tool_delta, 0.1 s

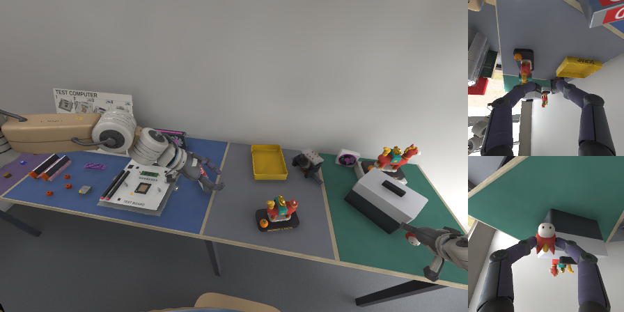R 532 533 213, 40 76 51, -79 0 61, 26, tips 0 -22 145, 0 21 146. L -48 458 359, 64 74 19, -27 -2 96, 34, tips 0 26 146, 0 -25 146. Base. Camera 659, 0 71 71, 100 0 0

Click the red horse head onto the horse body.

R501525488488500485485t500524490i500466483 L500500500500500500501t500501500i500500500
